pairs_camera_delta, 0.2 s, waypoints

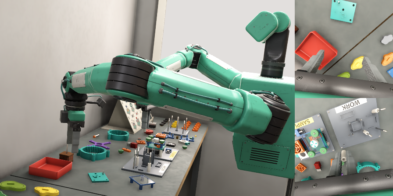R -9 112 1498, -10 98 16, -39 11 -91, 11. L -249 155 1211, -11 98 15, 35 18 -92, 90. Base. Camera 493, 10 -98 -15

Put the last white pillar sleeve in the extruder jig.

R: position x=-13 y=+10 z=-60 rotation rx=-0.5 ry=+0.6 rz=+0.5 grip=-2 | L: position x=+0 y=+0 z=+0 | base forward=+0 left=+0 turn_left=+0.0
